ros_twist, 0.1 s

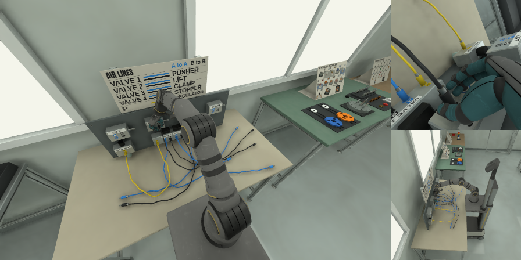R 596 107 222, 28 -22 -94, -6 97 -24, 23, tips 13 21 105, 20 57 105, 6 57 105. Base. Camera 14 127 759, 64 -28 -72, -40 -92 0

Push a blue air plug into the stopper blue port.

twist: {linear: {x: -0.019, y: 0.005, z: 0.033}, angular: {x: 0.00, y: 0.00, z: 0.00}}
gripper: {position: 0.024}
thumb: {thumb_x: 0.000, thumb_y: 0.000, thumb_z: 0.000}
index: {index_x: 0.000, index_y: 0.000, index_z: 0.000}
middle: {middle_x: 0.000, middle_y: 0.000, middle_z: 0.000}
cmd_vel: {linear: {x: 0.000, y: 0.000}, angular: {z: 0.00}}
